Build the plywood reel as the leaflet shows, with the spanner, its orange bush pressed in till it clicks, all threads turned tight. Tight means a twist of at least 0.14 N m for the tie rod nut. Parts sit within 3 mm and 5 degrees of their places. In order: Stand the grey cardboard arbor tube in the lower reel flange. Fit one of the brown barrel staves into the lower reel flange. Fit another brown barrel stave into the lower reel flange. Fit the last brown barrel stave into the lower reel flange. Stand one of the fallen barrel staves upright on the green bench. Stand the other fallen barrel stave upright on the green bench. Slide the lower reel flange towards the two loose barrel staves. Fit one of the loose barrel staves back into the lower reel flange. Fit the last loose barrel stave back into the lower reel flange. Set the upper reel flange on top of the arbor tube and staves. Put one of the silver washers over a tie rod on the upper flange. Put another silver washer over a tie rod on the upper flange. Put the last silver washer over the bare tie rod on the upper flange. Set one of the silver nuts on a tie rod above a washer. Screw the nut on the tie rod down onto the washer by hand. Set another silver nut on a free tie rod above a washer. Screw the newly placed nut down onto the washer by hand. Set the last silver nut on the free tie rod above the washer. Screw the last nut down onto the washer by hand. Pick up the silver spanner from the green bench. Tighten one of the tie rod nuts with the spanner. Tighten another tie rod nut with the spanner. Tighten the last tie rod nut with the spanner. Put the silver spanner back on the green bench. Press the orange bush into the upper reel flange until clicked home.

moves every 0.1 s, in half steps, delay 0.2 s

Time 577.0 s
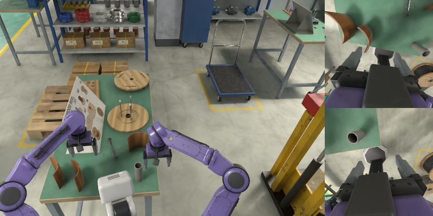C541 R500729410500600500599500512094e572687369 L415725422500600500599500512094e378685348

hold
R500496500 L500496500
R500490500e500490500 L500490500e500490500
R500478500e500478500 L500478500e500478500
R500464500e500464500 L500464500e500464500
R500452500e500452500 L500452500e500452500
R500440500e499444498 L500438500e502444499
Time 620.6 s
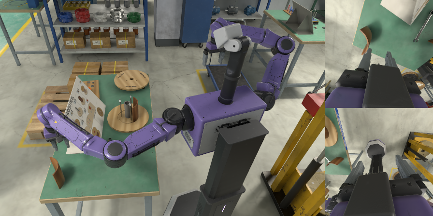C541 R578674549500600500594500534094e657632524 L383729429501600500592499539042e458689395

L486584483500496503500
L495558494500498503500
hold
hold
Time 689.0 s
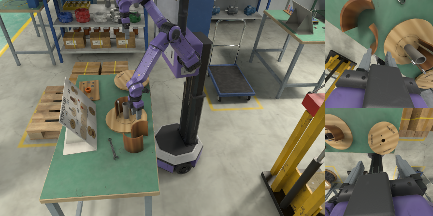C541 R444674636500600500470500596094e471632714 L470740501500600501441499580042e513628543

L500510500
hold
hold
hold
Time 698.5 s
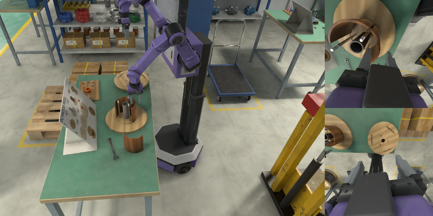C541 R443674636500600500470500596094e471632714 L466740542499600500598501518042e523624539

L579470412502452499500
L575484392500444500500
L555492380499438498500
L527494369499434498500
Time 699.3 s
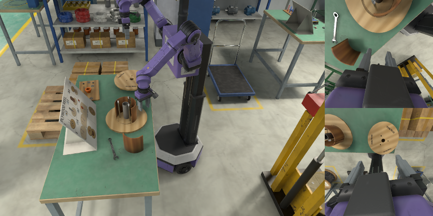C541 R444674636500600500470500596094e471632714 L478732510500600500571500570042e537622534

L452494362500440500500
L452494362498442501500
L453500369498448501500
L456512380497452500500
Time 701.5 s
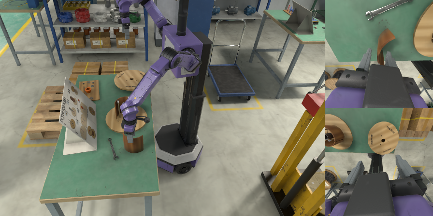C541 R444674636500600500470500596094e471632714 L465751468500600500512500599042e514650517

L500530500
hold
hold
hold
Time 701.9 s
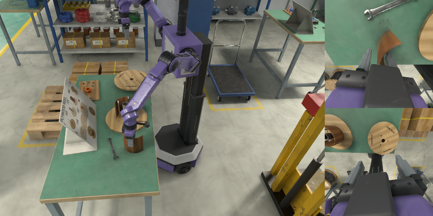C541 R443674636500600500470500596094e471632714 L465758468500600500512500599042e512653516

hold
L502500499500500500493
hold
hold
L501500502500500500493
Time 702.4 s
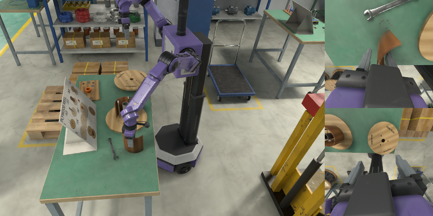C541 R443674636500600500470500596094e471632714 L465758468500600500512500599035e513653516

hold
L501500502500500500493
hold
L500498500500500500493
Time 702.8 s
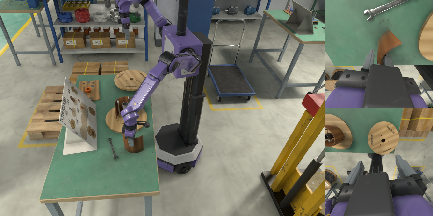C541 R444674636500600500470500596094e471632714 L465758468500600500512500599021e513653516

hold
L500500500500500500495
hold
L500500500500500500497
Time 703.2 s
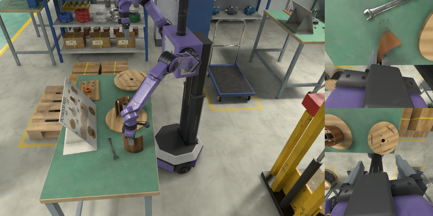C541 R444674636500600500470500596094e471632714 L465758468500600500512500599010e513653516

hold
L500500500500500500497
L500500500500500500497
hold
L500500500500500500497
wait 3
L498480501
L497458505500502500500
L491438520500504500500
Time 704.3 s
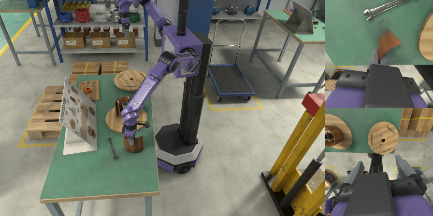C541 R444674636500600500470500596094e471632714 L465758468500600500512500599009e513653516

L484430538500506500500
L472440568500510500500
L461454592500512500500
L453470614500514500500
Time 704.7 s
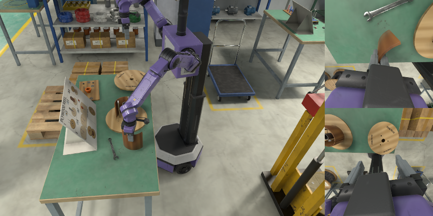C541 R444674636500600500470500596094e471632714 L463749471500600500514500599009e514646520

L447478623500516500500
L447482626500516500500
L448484628500518500500
L448484628500518500500
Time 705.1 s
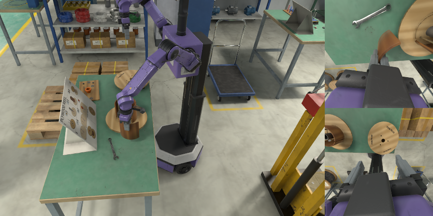C541 R443674636500600500470500596094e471632714 L455744488499600500521500598009e511639529

L448484628500516500500
L450490621502514499500
L453498608502514499500
L463520585503512500500
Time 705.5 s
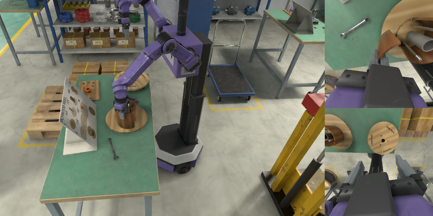C541 R444674636500600500470500596094e471632714 L447741508499600499530501595009e507635538

L476540563501510502500
L489548541
L497542528500504500500
L501528517
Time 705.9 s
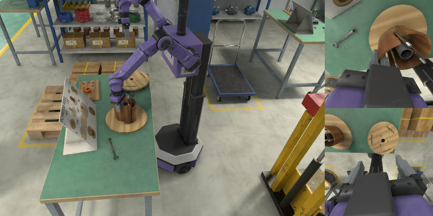C541 R443674636500600500470500596094e471632714 L441745521499600500536500593009e502637543

hold
hold
hold
hold
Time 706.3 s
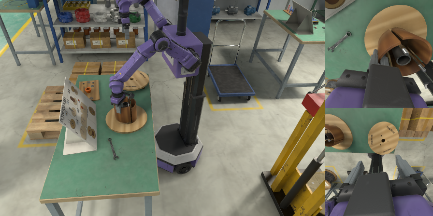C541 R443674636500600500470500596094e471632714 L441749524500600500537500593009e501638544

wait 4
L504506505501500502500
L506514508
L506518508
L504518505
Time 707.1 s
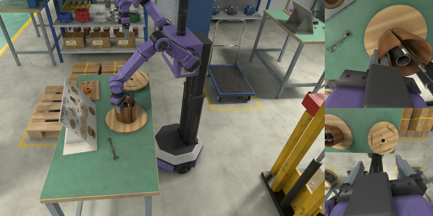C541 R443674636500600500470500596094e471632714 L441750525499600500537500593009e501638543

L501518502
L500516500
L500516500
L500514500
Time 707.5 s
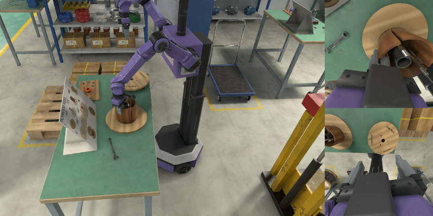C541 R443674636500600500470500596094e471632714 L442753525499600500537500593009e500640543

hold
L500506500
hold
hold
